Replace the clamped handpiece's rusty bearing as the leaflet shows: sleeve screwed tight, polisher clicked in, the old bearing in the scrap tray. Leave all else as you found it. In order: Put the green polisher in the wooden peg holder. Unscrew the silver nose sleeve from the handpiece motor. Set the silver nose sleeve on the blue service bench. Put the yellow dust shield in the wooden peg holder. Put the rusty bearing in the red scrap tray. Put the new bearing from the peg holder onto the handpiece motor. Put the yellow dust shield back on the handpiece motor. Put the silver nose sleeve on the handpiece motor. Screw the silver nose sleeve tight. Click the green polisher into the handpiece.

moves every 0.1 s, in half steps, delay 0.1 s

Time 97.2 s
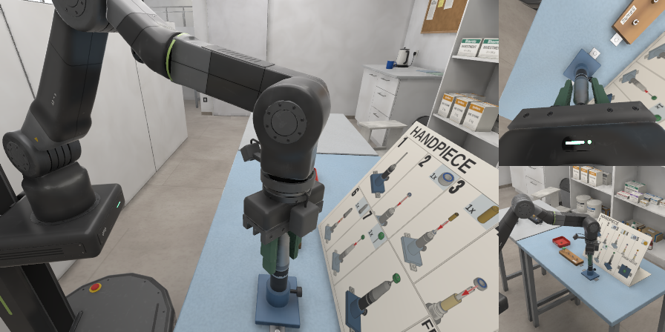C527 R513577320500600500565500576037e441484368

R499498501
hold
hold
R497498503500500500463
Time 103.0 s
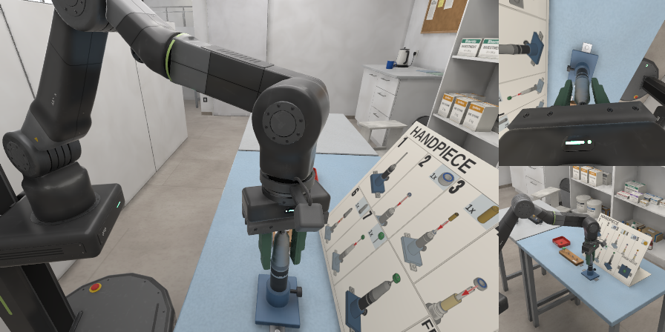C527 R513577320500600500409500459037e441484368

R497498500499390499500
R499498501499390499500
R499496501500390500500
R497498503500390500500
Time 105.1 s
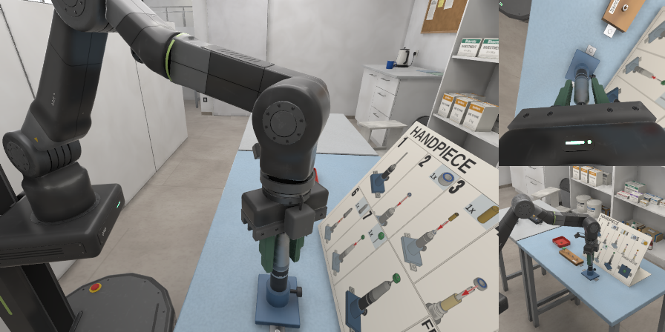C527 R513577320500600500590500543037e441484368

R497498503
hold
hold
R500498503500508500500
R500498503500544500500
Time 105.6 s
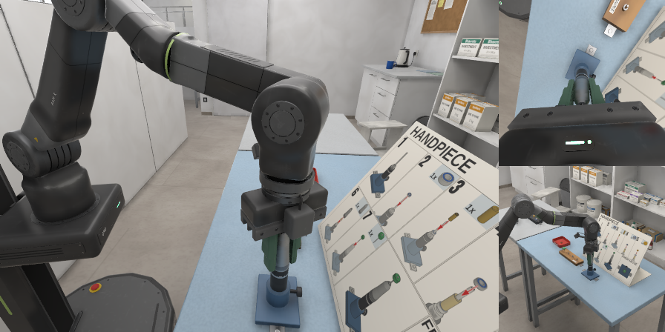C527 R513577320500600500591500542026e441484368

R500498503500582500500
R499498501500602500500
R499498501500606500500
R499498501500606500500
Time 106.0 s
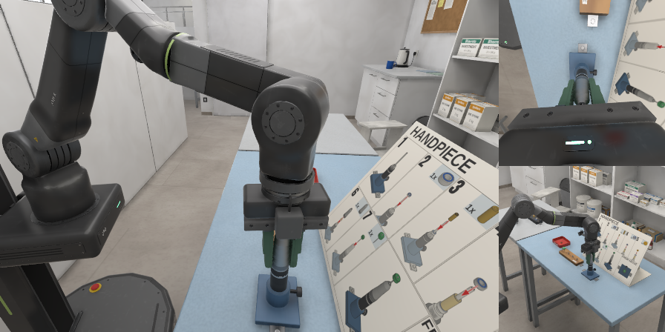C527 R513577320500600500599500484026e441484368

R498498504500604500500
R498498504501604501500
R498498504501604501500
R498498504500604500500
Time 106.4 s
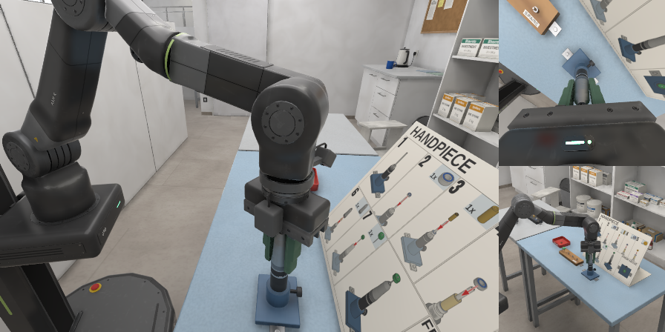C527 R513577320500600500559500419026e441484368

R498498504500604500500
R498498504501604501500
R498498504500604500500
R498498504500604500500
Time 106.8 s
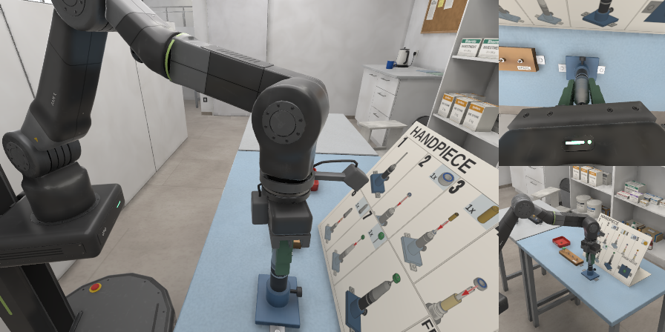C527 R513577320500600500486500401026e441484368

R498498504500604500500
R498498504500606500500
R498498504500606500500
R498498504500606500500
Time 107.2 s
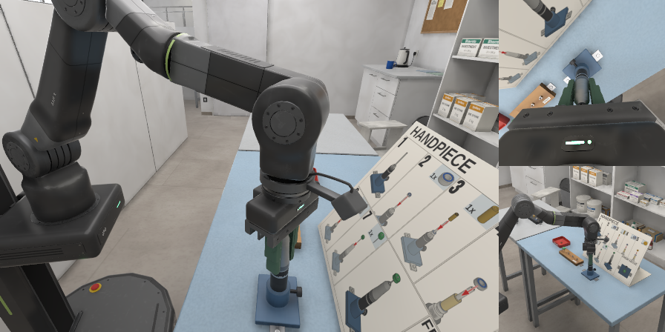C527 R513577320500600499421499439028e441484368

R500498503501600499500
R499498501501564499500
R499498501500524500512
R499498501500506500500
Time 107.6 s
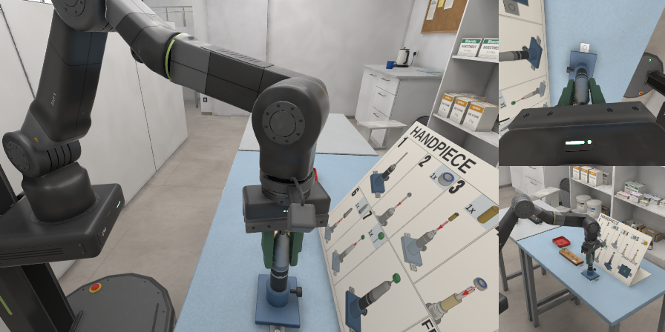C527 R513577320500600500400500491027e441484368

hold
hold
hold
hold
R499484501
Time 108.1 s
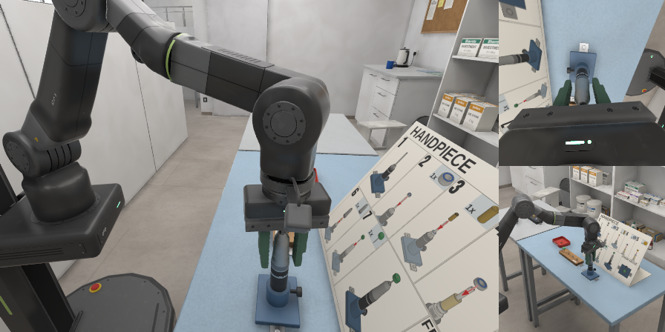C527 R513577320500600500400500492040e441484368

R499466501
R497448503
R497438503500500500496
R499432501
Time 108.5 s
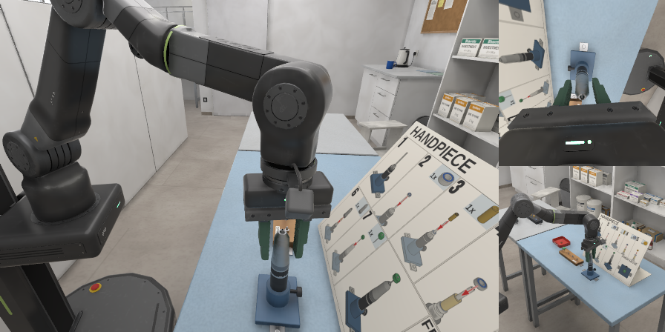C527 R513569320500600500400500492040e439481369

R498432504500498500500
R501438521497490500500
R504446545494482500500
R509466574490472498500
